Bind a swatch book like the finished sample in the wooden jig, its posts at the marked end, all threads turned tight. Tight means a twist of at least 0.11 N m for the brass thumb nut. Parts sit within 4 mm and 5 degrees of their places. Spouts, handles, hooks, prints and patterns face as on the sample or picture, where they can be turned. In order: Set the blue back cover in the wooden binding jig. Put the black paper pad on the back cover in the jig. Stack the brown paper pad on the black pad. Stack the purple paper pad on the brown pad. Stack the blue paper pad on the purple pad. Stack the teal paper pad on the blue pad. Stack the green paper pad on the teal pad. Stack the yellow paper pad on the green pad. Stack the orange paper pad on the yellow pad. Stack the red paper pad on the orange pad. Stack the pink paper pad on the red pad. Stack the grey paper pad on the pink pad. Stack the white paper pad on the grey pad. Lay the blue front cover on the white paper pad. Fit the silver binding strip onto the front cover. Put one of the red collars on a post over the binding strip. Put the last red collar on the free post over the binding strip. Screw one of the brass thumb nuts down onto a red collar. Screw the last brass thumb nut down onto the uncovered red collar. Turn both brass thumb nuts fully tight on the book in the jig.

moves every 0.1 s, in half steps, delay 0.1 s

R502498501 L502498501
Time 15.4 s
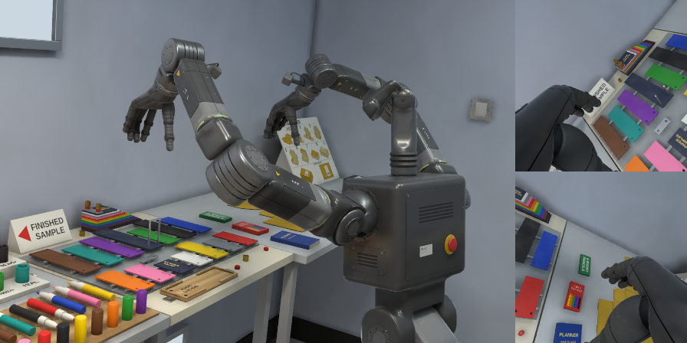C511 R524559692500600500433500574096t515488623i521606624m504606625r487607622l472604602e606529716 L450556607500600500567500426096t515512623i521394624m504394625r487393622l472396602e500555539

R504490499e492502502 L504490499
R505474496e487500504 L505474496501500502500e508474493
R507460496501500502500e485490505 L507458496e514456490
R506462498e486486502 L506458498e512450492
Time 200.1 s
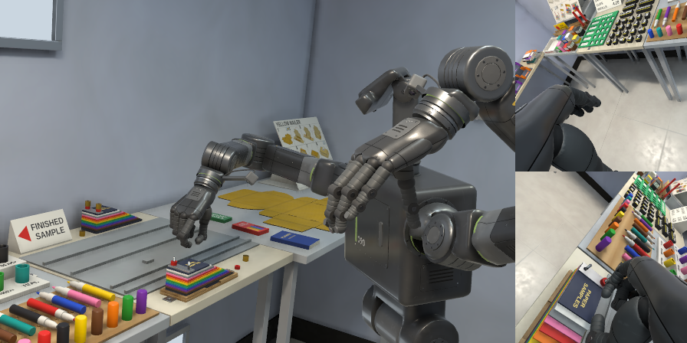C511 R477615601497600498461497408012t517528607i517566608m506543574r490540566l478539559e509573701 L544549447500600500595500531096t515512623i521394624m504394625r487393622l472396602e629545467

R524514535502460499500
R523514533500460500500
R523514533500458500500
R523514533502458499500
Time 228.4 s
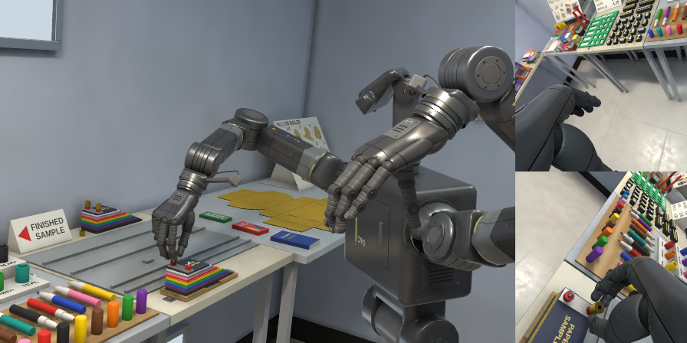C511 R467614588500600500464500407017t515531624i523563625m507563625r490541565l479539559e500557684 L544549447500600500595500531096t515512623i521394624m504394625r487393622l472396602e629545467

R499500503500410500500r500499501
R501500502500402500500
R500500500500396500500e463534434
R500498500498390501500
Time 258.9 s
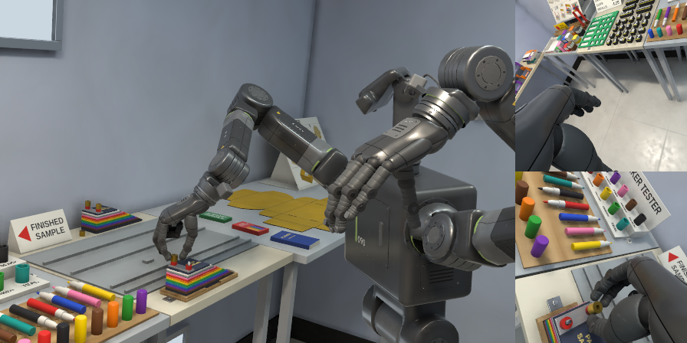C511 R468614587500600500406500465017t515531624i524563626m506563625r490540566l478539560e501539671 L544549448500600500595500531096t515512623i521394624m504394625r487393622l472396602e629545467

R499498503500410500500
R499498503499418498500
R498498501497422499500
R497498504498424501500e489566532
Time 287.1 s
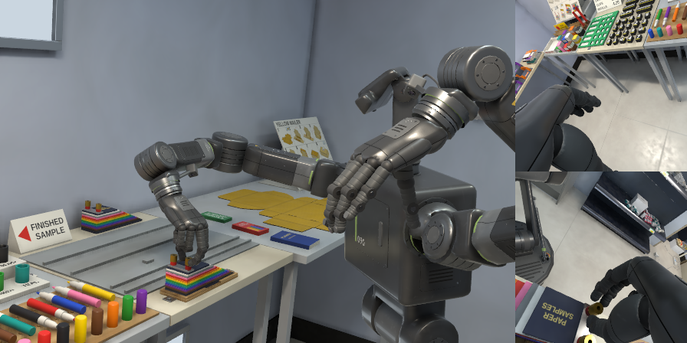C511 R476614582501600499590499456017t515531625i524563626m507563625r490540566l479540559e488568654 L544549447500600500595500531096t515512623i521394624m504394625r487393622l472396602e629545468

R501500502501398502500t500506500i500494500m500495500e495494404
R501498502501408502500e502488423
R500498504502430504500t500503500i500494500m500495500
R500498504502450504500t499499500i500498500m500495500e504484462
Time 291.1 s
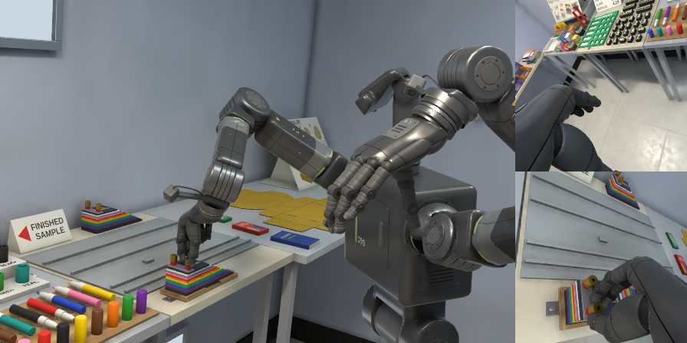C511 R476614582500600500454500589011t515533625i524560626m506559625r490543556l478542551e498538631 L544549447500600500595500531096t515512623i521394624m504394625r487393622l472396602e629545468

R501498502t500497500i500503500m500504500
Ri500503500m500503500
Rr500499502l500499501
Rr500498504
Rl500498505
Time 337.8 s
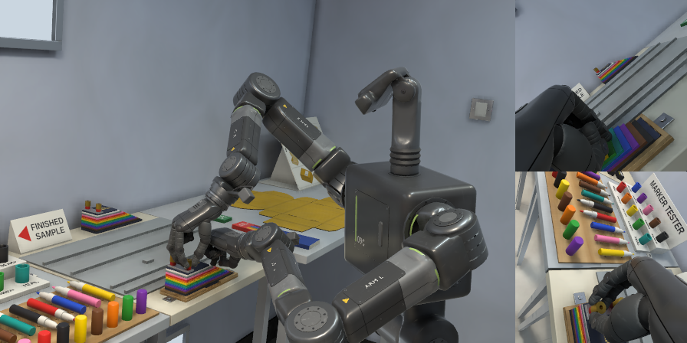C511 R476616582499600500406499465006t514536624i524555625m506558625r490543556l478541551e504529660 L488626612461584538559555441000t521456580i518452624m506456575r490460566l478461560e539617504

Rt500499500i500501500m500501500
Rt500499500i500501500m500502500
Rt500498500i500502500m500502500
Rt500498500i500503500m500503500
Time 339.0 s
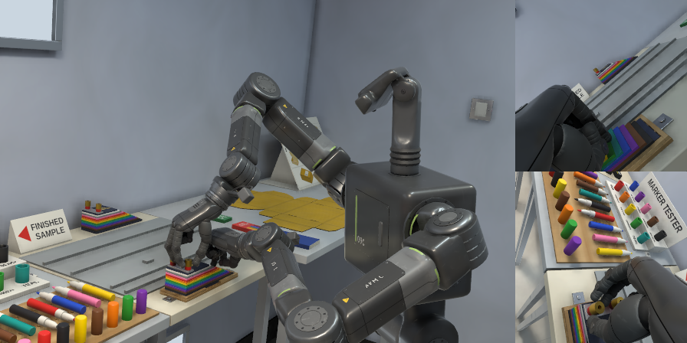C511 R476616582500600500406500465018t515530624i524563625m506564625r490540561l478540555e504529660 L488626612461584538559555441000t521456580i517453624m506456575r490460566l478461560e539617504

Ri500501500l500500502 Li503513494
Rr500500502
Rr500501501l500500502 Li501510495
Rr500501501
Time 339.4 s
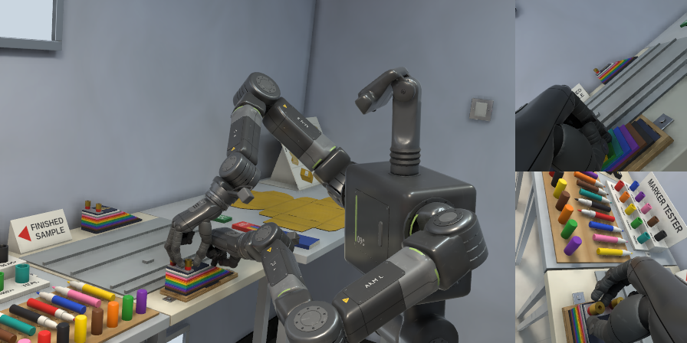C511 R476616582500600500406500465019t515530624i524564625m506564625r490539565l478540558e504529660 L488626612461584538559555441000t521456580i518455624m506456575r490460566l478461560e539617504

R502494499500498500500t500499500i500501500m500501500r500501501
R502484499500492500500l501500501e496514520
R500474500500482500500e493526539
R498474501500472500500e492534551 Li502511495
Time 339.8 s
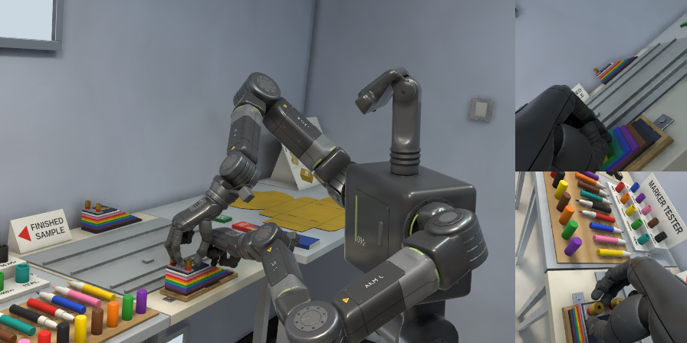C511 R476614582500600500408500462020t515529624i524565625m506564625r490540566l478540559e504532664 L488626612461584539559555441000t521456580i517454624m506456575r490460566l478461560e539617504

R495478503500466500500e494534552
R492488506500462500500
R488492508500460500500 Li502511494
R487496509500460500500
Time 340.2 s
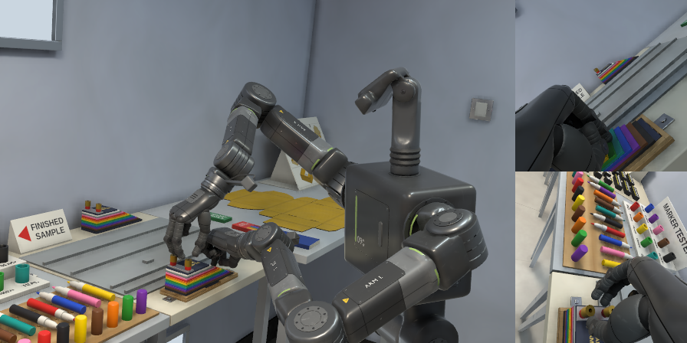C511 R474610583500600500420500441021t515529624i524565625m506565625r490540566l479540559e503538673 L488626612461584538559555441000t521456580i519454624m506456575r490460566l478461560e539617504

R487498509500460500500
R486498507500460500500 Li502509496
R486498507500460500500
R486498507498460501500
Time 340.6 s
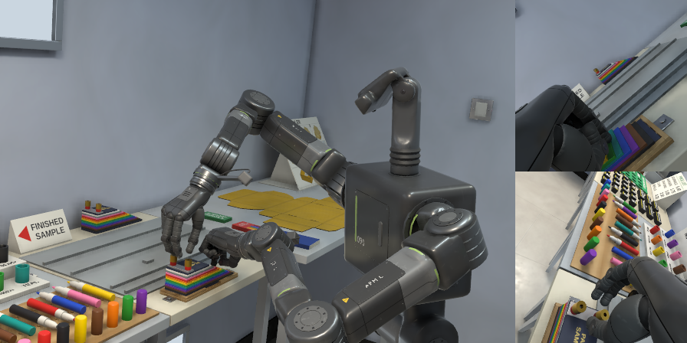C511 R471610585500600500439500421021t515529624i524565625m506565625r490540566l479540559e503544679 L488626612461584538559555441000t521456580i518454623m506456575r490460566l478461560e539617504

R487500509498460501500e495530518 Li500510495
R487500509500460500500 Li501513494
R488502508500460500500 Li499511495
R492506506500460500500 Li499512494
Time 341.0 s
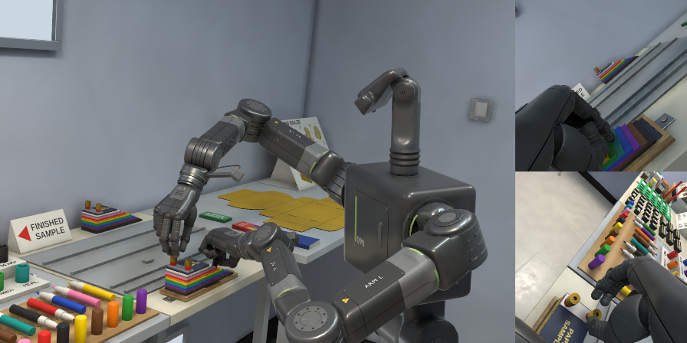C511 R468611586500600500463500407021t515529624i524565625m506565625r490540566l479540559e501550682 L489627613462584539559554441000t521456580i520457622m506456575r490460566l478461560e539618505

R496512502500462500500 Li503509496
R498518496500466500500
R501518497501472502500 Li502508496
R501512497501484502500 Li502508496
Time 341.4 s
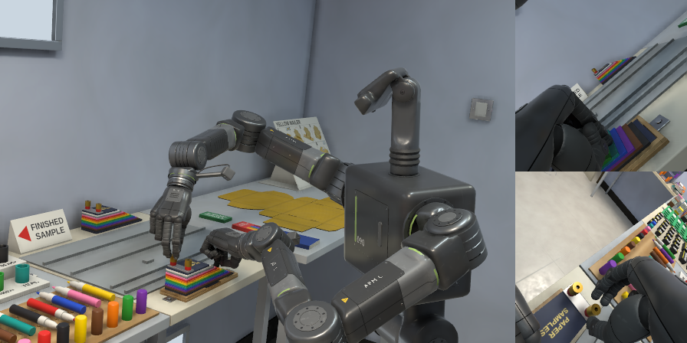C511 R467613587501600499487500401021t515529624i524565625m506565625r490540566l479540559e498557682 L489627613462584539560554441000t521457581i518458622m506456575r490460566l478461560e539618505

R500504500500494500500 Li502507496
Li501506497
Li501505497
Li501505498
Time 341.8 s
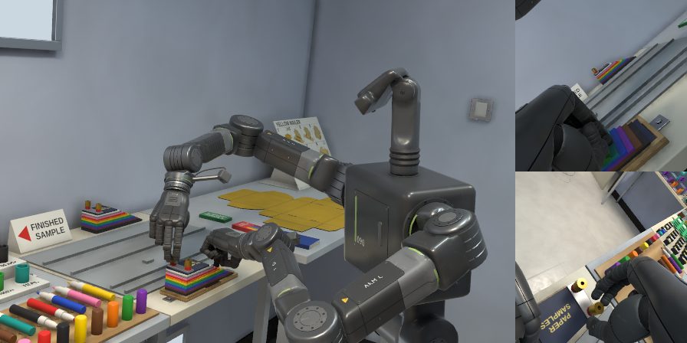C511 R467614587500600499492500400021t515529624i524565625m506565625r490540566l479540559e498558681 L489627613462584538560554441000t521456580i519458622m506456575r490460566l478461560e539618505

Li500505498
R501498497
R500500496 Li500504497
Li499502499
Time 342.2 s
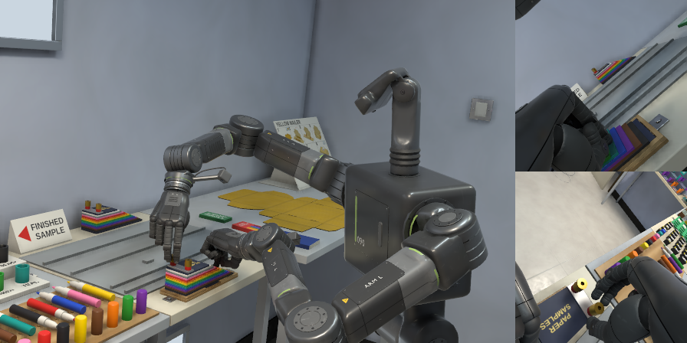C511 R467614587500600500492500400021t515529624i524565625m506565625r490540566l479540559e498558681 L489627613462584539560554441000t521457581i518457623m506456575r490460566l478461560e539618505

Li499503498
Li499501499
hold
Rm500499500
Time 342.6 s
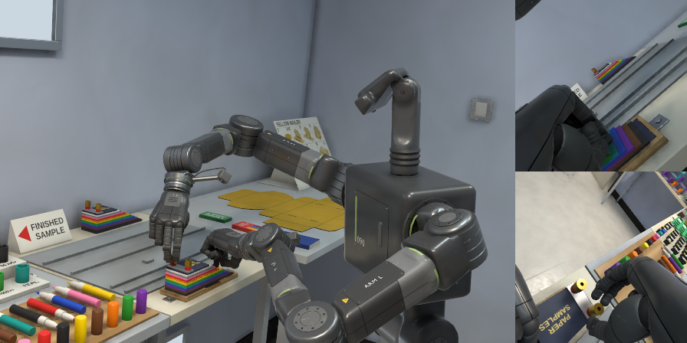C511 R467615587500600500492500400021t515529624i524565625m506565625r490540566l479540559e498558681 L489627613462584539560554441000t521456580i518456623m506456575r490460566l478461560e539618505

R502500499500496500500t500502500
R502500499500492500500t500500501i500501500e499500498
R500502500500484500500t500503500i500499500m500499500e496506496
R499502498500476500500t501510497i499495499m500495498r500500498l500500498 Li499503499
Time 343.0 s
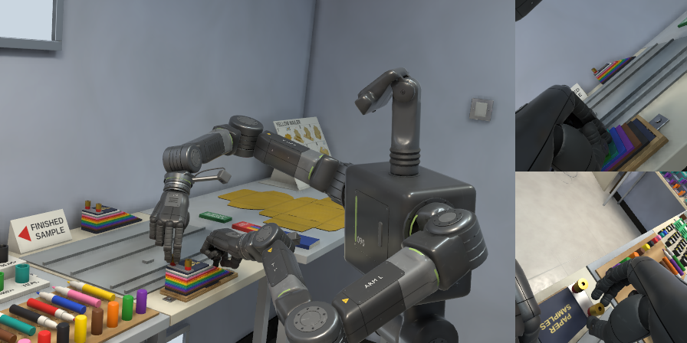C511 R467615587500600499496499400020t515529624i524565625m506564625r490540566l479540559e498559681 L489627613462584539560554441000t521456580i518456623m506456575r490460566l478461560e539617505

R499502498500472500500t500500499i500499500m500501500r500499500l500499500
R501500497500472500500t500498500m500501500r500500501 Li500504498
R501500497500476500500t499495502m500503501r500500501l500500501 Li501506497
R501502497500482500500l500500501
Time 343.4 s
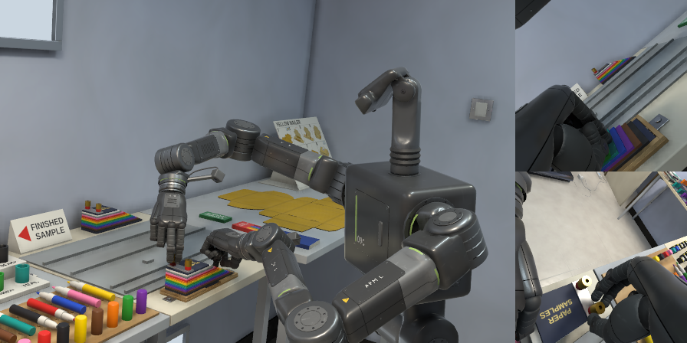C511 R467615587500600499515499401017t515531624i523564625m506563625r490540566l479539559e496562678 L489627613462584539560554441000t521456580i518456623m506456575r490460566l478461560e539618505

R501502497500488500500
Li501506497
Rt500501499 Li501507497
Rt500504499m500499500
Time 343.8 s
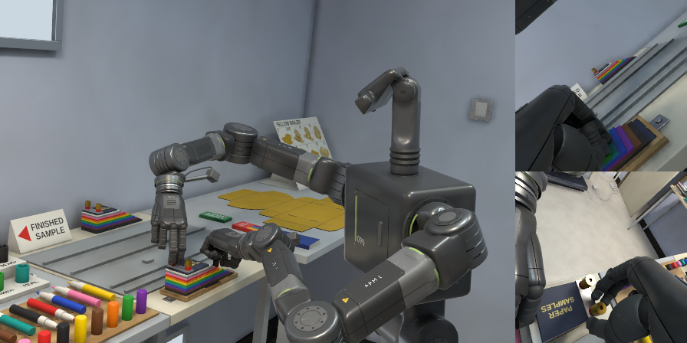C511 R467616587500600499522499402020t515529625i524564625m506564625r490540566l479539560e495563678 L489627613462584539559554441000t521456580i518456622m506456575r490460566l478461560e539618505

Rt500507499i500497500m500495500 Li501508497
Rt500505500 Li502508496
Rt500504500i500496500m500495500 Li502508496
Rt500498500i500496500m500495500 Li502508496
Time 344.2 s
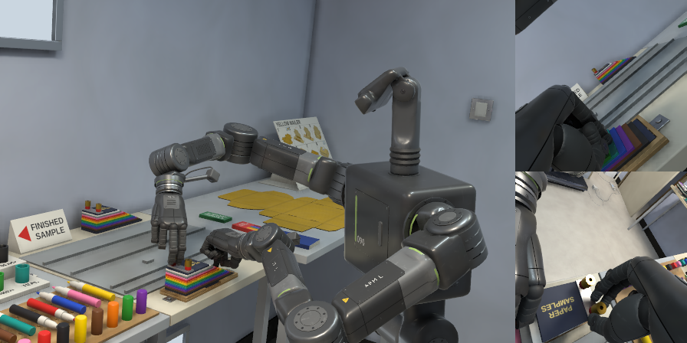C511 R467616587500600499522499402012t515534625i524561625m506560625r490540566l479539560e495563677 L489627613462584539559554441000t521456580i518457622m506456575r490460566l478461560e539618505

Ri500496500m499500500 Li503509496
Ri500496501m500501500
Ri500496500
R500498500i500495500 Li502508496
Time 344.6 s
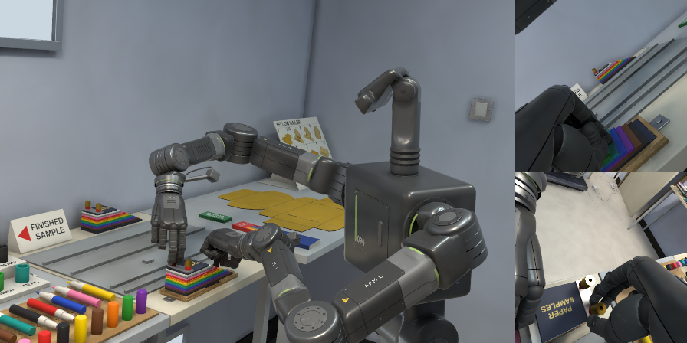C511 R467616587500600499522499402012t515532624i524557626m506560626r490540566l479539560e495563677 L489627613462584539560554441000t521456580i518458622m506456575r490460566l478461560e539618505

Rt500501500i500497500m500499500 Li502507496
Rt501509498i499495498m500495498r500500499l500500499
Rt502516495i498492496m499492496r500500497l501500497 Li501505497
Rt502519493i498490495m499491495
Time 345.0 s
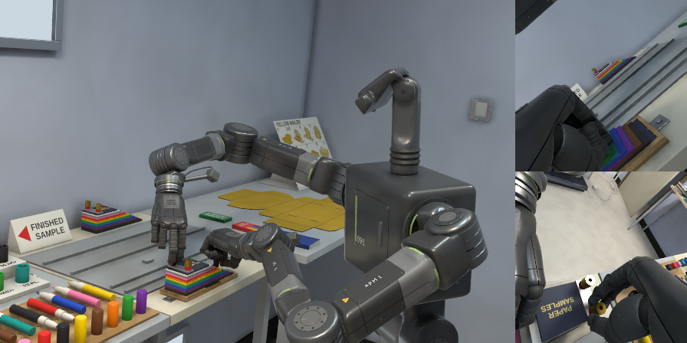C511 R467616587501600499522499402007t515534624i524555625m506559625r490540565l479539559e495563677 L489627613462584539560554441000t521456580i518457622m506456575r490460566l478461560e539618505

Rt501512496i498493497m500494497r500500497l501501497
Rr500500497l501501497
Rr500500497 Li501506497
Rr500500497l500500498 Li501507497
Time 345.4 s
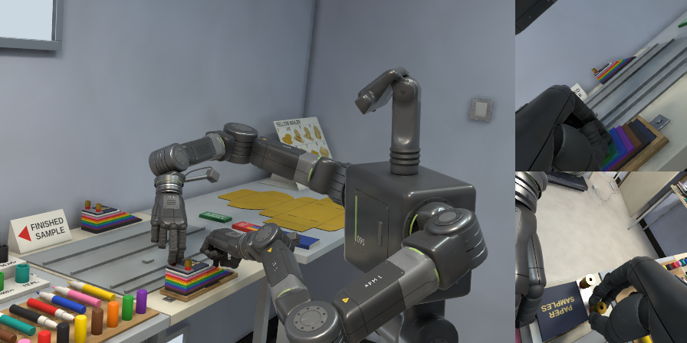C511 R467616587501600499522499402007t515535624i524555625m507558625r490540561l479540555e495563678 L489627613462584539560554441000t521456580i518457622m506456575r490460566l478461560e539618505

Rm499494498r500500497l500500498
Li502508496
R501498497500510500500r500501497l500501498
R501498497500524500500e512480514 Li502508496
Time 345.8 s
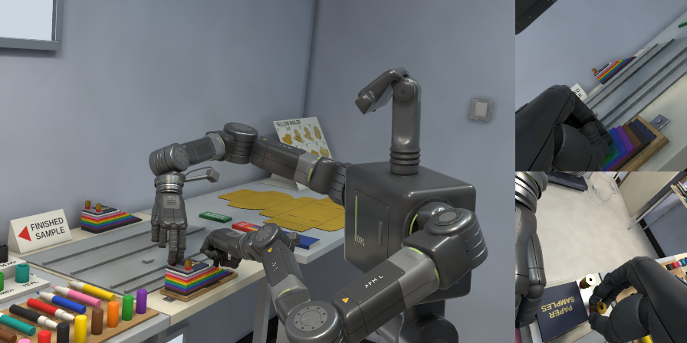C511 R467616587501600499520499402006t515535624i524555625m506558625r491540558l479540553e495563678 L489627613462584539559554441000t521456580i518457622m506456575r490460566l478461560e539618505

R501498497501546502500
R501498497501566502500r499501499l500501499
R501498497500574500500e526444516
R500498500500572500500r499501499
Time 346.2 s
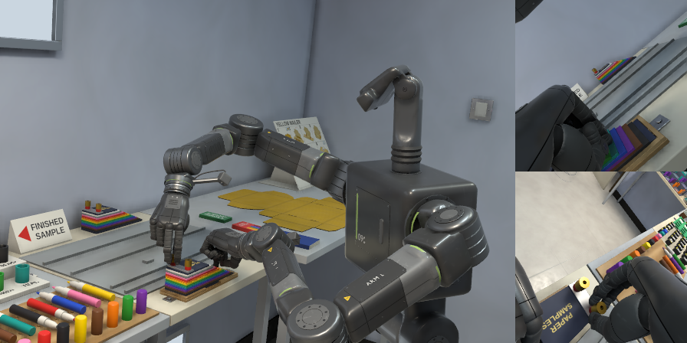C511 R467616587500600500480500402007t515535624i524555625m506558625r490541557l478541551e499554681 L489627613462584539559554441000t521456580i518457622m506456575r490460566l478461560e540617505

R500498500500570500500r500502499e523430488
R502498499500570500500m500494497e515448486
R502498499502572499500t502514495i498492497m500493496e499484485
R499500498502574499500t502515495i498491497m500491496e486512485
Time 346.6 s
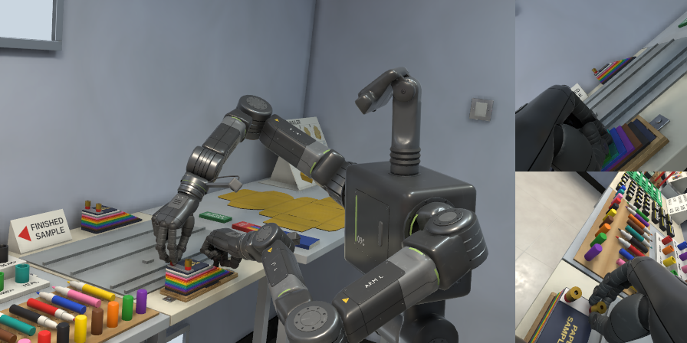C511 R467616587500600500437500422006t514536623i524556625m506559625r490543556l478542551e502545679 L489627613462584539559554441000t521456580i518457622m506456575r490460566l478461560e539618505

R499500498500578500500t502516494i498490496m500490495e477528480
R500498500500594500500e470524457
R500498500500608500500t501510497i498493497m499494497
R499498498500616500500t502511496m499493497
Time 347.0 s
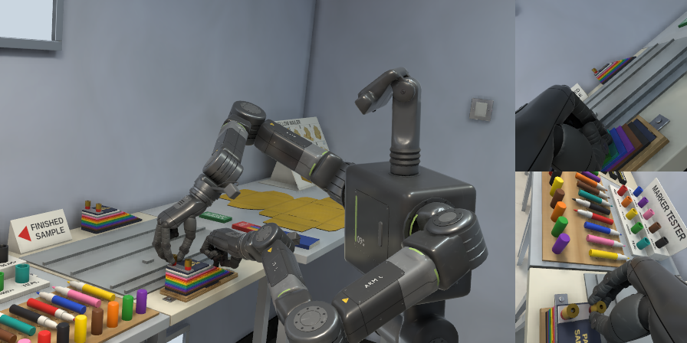C511 R467616587500600499403500474006t515536623i524555625m507558625r490543556l478542551e497548670 L489627613462584539560554441000t521456580i518458622m506456575r490460566l478461560e539618505

R499498498502620499500t502513496i498492497m499492497e480476387
R502498499502620499500t502516495i498491497e489474383
R502498499503618501500t501511497i498493498m500495498e496480384
R502498499503618501500
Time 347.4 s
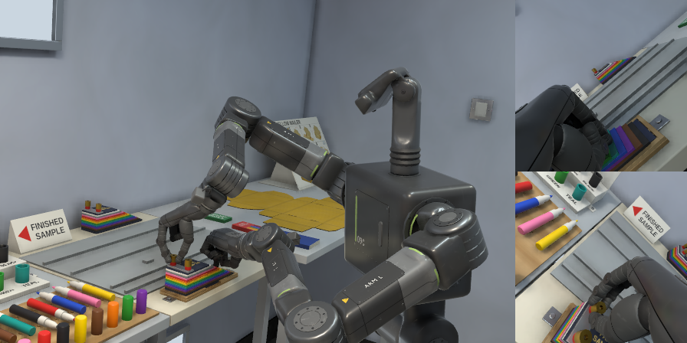C511 R467616587500600499416500554006t514535624i524555625m506558625r490543556l478542551e494544648 L489627613462584539559554441000t521456580i518458622m506456575r490460566l478461560e539618505

R503498501502614499500m500494497e503498411
R503498501500602500500t502511496e505500428
R503498501500586500500t502513495i498493497m499493497
R503498501500564500500t503516494i498492496m499492496e499512467
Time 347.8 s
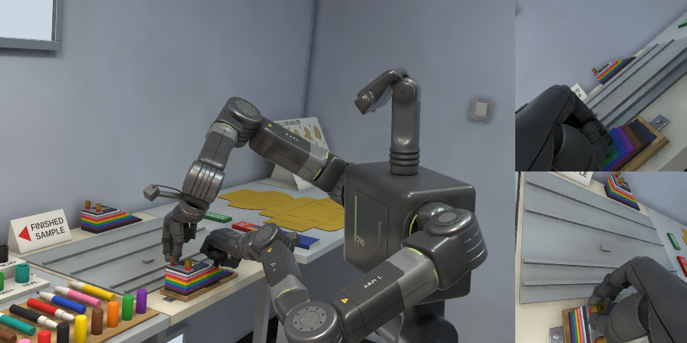C511 R467616587499600500472500596007t514535624i524555625m506558625r490543556l478542551e494545633 L489627613462584539559554441000t521456580i518458622m506456575r490460566l478461560e539617505

R504498500502542499500t503518493i498491496m499491496
R504498500500520500500t503517494
Rt502512496i499494498m500494497
R503498501499500498500t501503499i499498499m500498499
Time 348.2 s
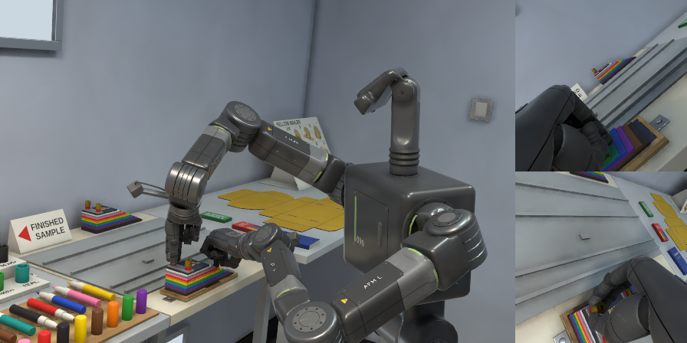C511 R467616587499600500491500600006t514535624i524555625m506558625r490543556l478542551e494546630 L489627613462584539560554441000t521456580i518458622m506456575r490460566l478461560e539618505

Rt500499500i500501500m500501500
R503498501t500499500i499501500m500502500
Rt500498500i500502500m500502500
Rt500498500i499502500m500503500
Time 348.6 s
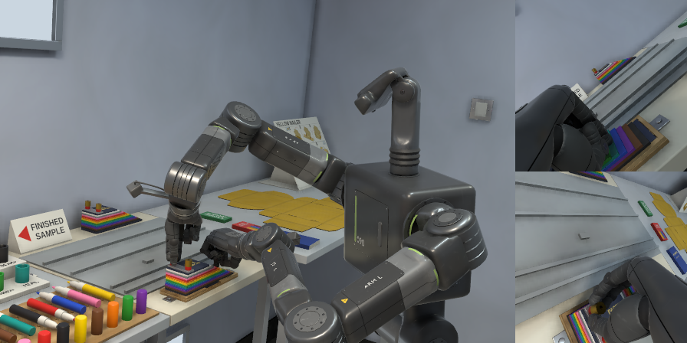C511 R467616587500600501491499600011t514532624i524557625m506560625r490543556l478542551e494546630 L489627613462584539560554441000t521456580i518458622m506456575r490460566l478461560e539618505

Rt500497500i500503500m500503500
hold
R501498497t500499500i500502499
Rt500501500i500502500m500501500r500499501l500499501
Rt500501500i500503500r500499502l500499504
Rt501500500i500503500r500498506l500499503
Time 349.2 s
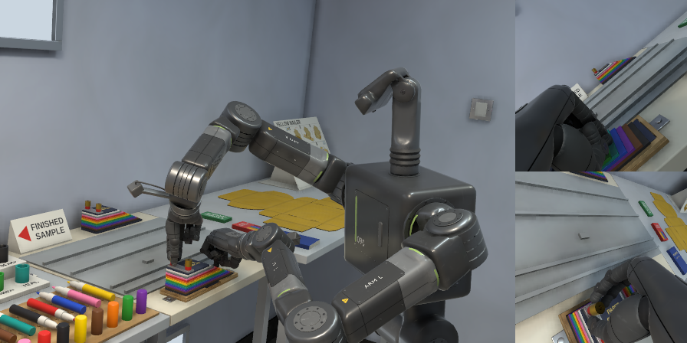C511 R467616587500600500490500600016t514530624i524561625m506563625r490542556l478541552e494546631 L489627613462584539560554441000t521456580i518458622m506456575r490460566l478461560e539618505

Ri500502500r500499504l501499506
Rr500497504l501499504
Rr500498503l501499504
Rr500499503l500500502
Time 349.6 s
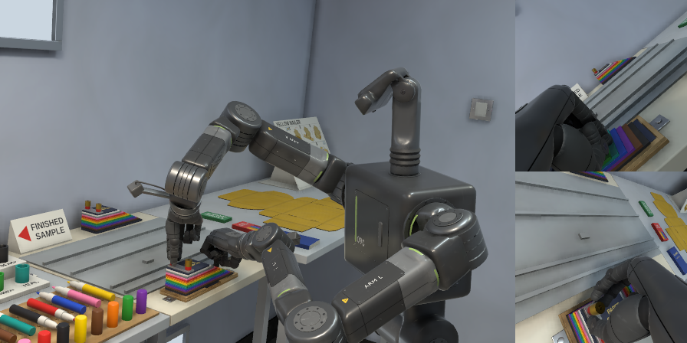C511 R467616587500600500490500600018t515530624i524563625m506563625r490540562l479540557e494546631 L489627613462584539560554441000t521456580i518458622m506456575r490460566l478461560e539618505

R501498497500492500500m501501500r500500502
R500498496500480500500l500500501
R500498496500460500500r500501502
R501498497500440500500
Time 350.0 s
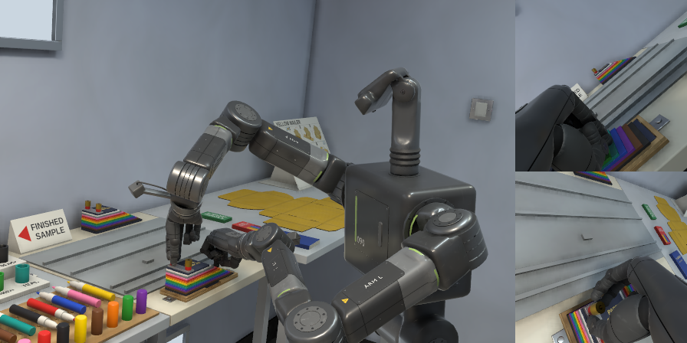C511 R467616586500600500481500598018t515530624i524563625m507564625r490539564l478539559e494545632 L489627613462584539560554441000t521456580i518458622m506456575r490460566l478461560e539618505

R502498499500420500500e507474541
R502498499498404501500
R503498501498394501500
R503500501500390500500e506490589
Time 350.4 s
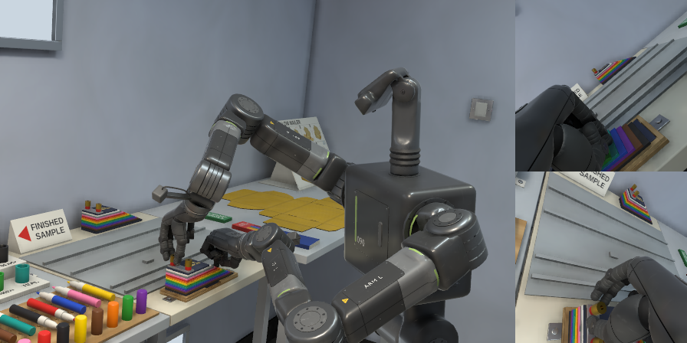C511 R467616586500600500430500572018t515530624i524563625m507564625r490540566l479539559e495541643 L489627613462584539559554441000t521456580i518458622m506456575r490460566l478461560e539618505

R500500500500390500500
R500498500500392500500e510508602
R502498499500400500500
R502498499498412501500
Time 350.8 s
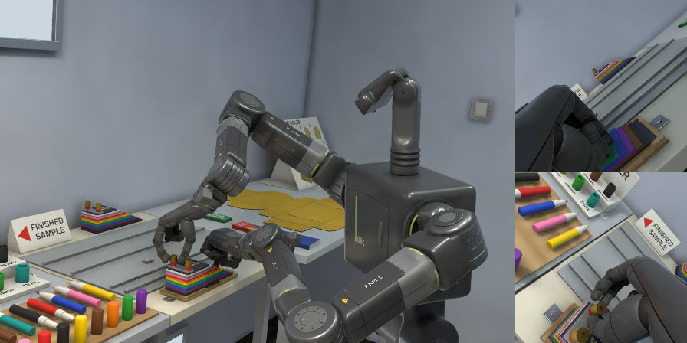C511 R467616587500600500400500503018t515530624i524563625m507564625r490540566l479539559e497542663 L489627613462584539560554441000t521456580i518459622m506456575r490460566l478461560e539617505

R501498497498430501500e511522568
R499498498500450500500
R499498498500470500500
R500500500500488500500
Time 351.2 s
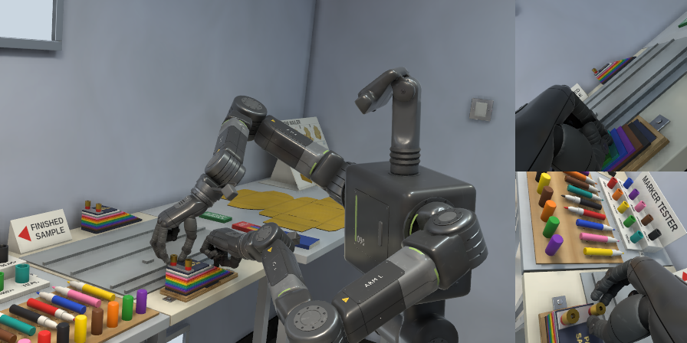C511 R467616586500600500409500459018t515530624i524563625m507564625r490540566l479539559e499546673 L489627613462584539560554441000t521456580i518459622m506456575r490460566l478461560e539617505

hold
Rt500499500
Rt500503500i500496500m500496500
Li501506497
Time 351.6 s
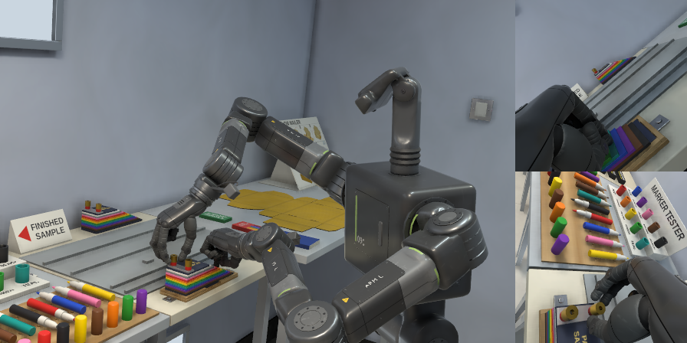C511 R467616587500600500410500457018t515530624i524563625m507564625r490540566l479539559e499546673 L489627613462584539560554441000t521456580i518459622m506456575r490460566l478461560e539617505

R501498497i500496500m500496500
Rt500503500i500496500m500495500
Ri500496500 Li500507496
Rt500498500i500496500m499500500 Li499507497
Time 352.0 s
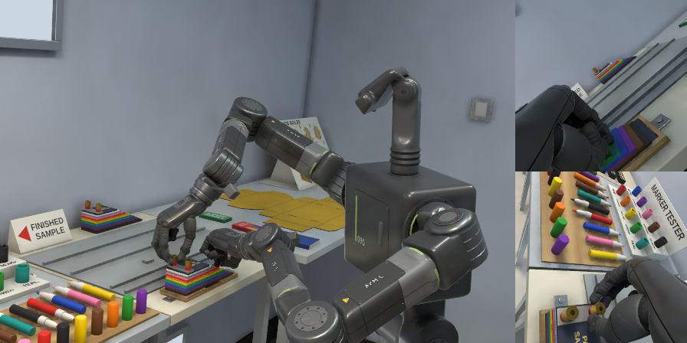C511 R467616587500600500410500457010t515533624i524557625m507559626r490540566l479539559e499546673 L489627613462584539560554441000t521456580i520459622m506456575r490460566l478461560e539617505

Ri500495500 Li500509496
Rt500504499i499498499m499497499 Li501507497
Rt501513497i498495498m500493498r500500498l500500498 Li501506496
Rt502520494i498492496m500489496r500500497l501500497 Li500504498
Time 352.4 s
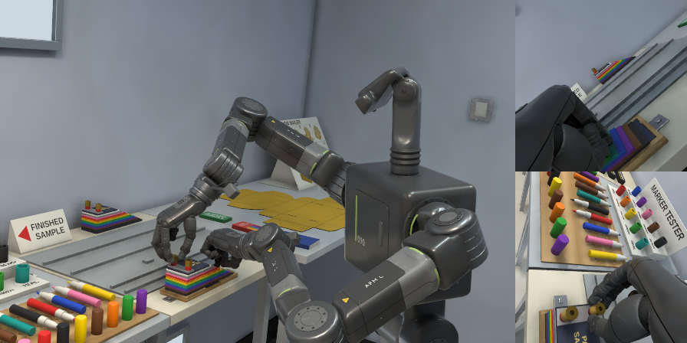C511 R467616587500600500410500457008t515534624i524556625m506558625r490540566l479539559e499546673 L489627613462584539560554441000t521457581i518459622m506456575r490460566l478461560e539617505

Rt502515495i498493497m500492497 Li500503498
Ri498492497r500500497l501501497 Li501505498
Rr500500497 Li501504498
Rl500500498 Li500504498
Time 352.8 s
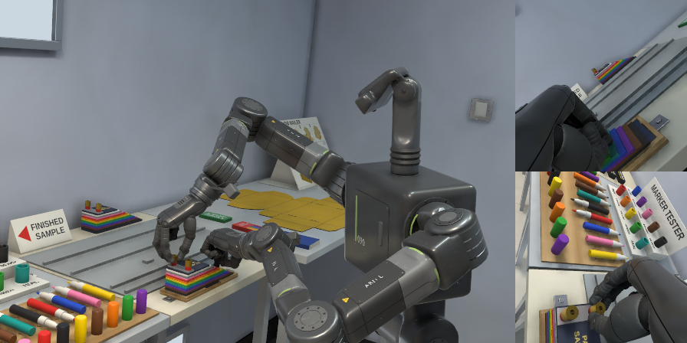C511 R467616587500600500410500457006t515535624i523556625m506557625r490540562l479540555e499546673 L489627613462584539560554441000t521457581i519458622m506456575r490460566l478461560e539617505

Ri499492497r500500497l500500498 Li499502499
Li499501499
R499500498500508500500t501514495r500501497l500501498 Li499502498
R501500497500520500500 Li499501499
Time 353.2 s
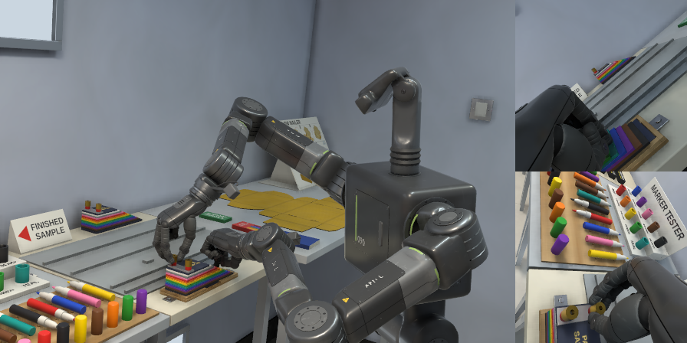C511 R467616587500600499409500459006t515535624i524556625m506557625r490540559l479540553e499546673 L489627613462584538560554441000t521456580i518457622m506456575r490460566l478461560e539617505

R501500497500538500500 Li498500499
R501500497500558500500r499501498l500501498e491480446
R501500497502578499500
R499498498502594499500e490474407 Li498500500
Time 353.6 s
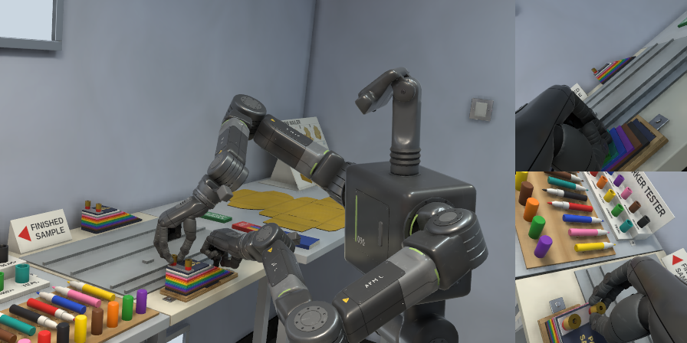C511 R467616586500600499400500495006t513535623i524555625m506558625r490541556l478542551e497543663 L489627613462584539560554441000t521456580i518456622m506456575r490460566l478461560e539618505

R499498498502602499500t504513496i498494498m499491496r500502499
R499500498500606500500e493492401 Li500505498
R501500497501598502500t507515495m499489495 Li499503499
R502498499503588501500t509517495m499487494 Li500504498
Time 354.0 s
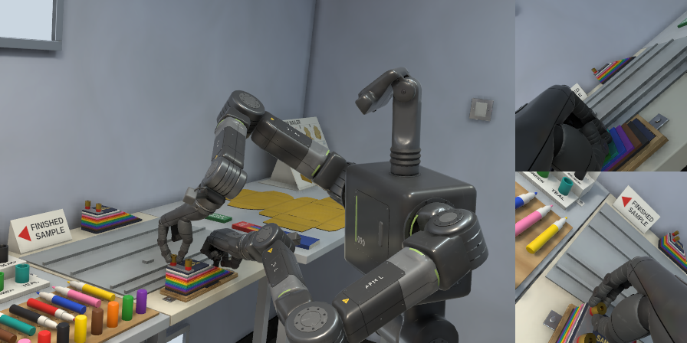C511 R467616586499600499421500561005t511535623i523552624m506559626r490543556l478542551e495541644 L489627613462584539560554441000t521456580i518456623m506456575r490460566l478461560e539618505

R503498501502568499500t508519493i499495498m499485492 Li500505498
R504498503499548498500t508520493m500484492 Li501506497
R504498503500528500500i498493497m500484492
R503498501500512500500t509519493i498494497 Li501507497
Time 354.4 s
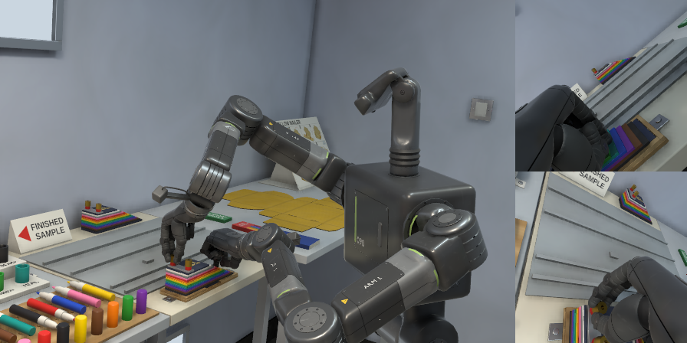C511 R467616586499600500448499585004t511536623i524552624m507559626r490543556l478542551e494543637 L489627613462584539560554441000t521456580i518457622m506456575r490460566l478461560e539618505

Rt504509497i499497499m499492497 Li501507497
Rt501500500i500501500m499500500 Li502508496
Rt500499500m500501500
Rt501498500i500502500m500502500
Rt501498500i500502500m500502500
Rt501497500i500503500m500503500
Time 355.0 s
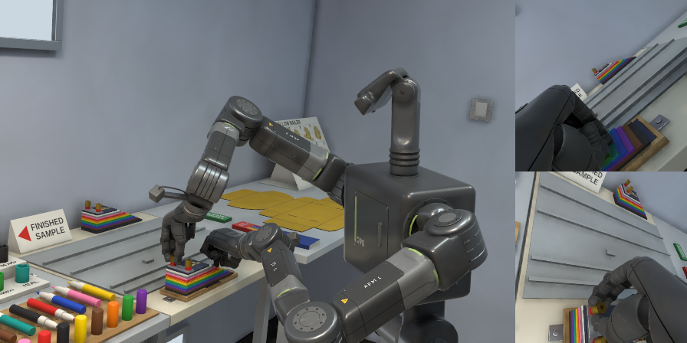C511 R467616586500600501450499586009t511534623i525555625m505561626r490543556l478542551e494544636 L489627613462584539560554441000t521456580i518458622m506456575r490460566l478461560e539618505

Rt500497500i500504500m500503500
Rt500498500
Rt500500499i499503500
Rt500501500
